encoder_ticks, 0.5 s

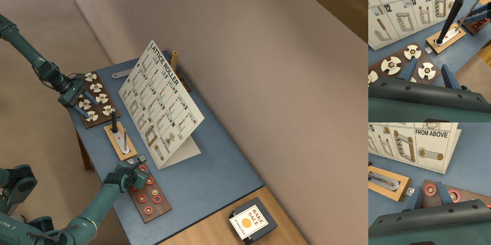R joints 100 55 -124 97 -109 20 28, 588 -239 34, 61 36 -71, 50 -87 -1, 39. L joints 99 44 -115 112 -119 29 37, 511 71 71, 47 -53 -70, -75 -66 0, 62. Torso joints 317. Base. Camera 310 -730 1131, 39 45 -81, 85 -50 13
3182,2669,637,3154,810,2277,2366,39,3172,2552,738,3324,699,2378,2471,62,317,0,0,2048

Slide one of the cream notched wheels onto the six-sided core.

3182,2670,638,3155,809,2277,2367,39,3097,2551,750,3306,614,2365,2501,62,317,0,0,2048
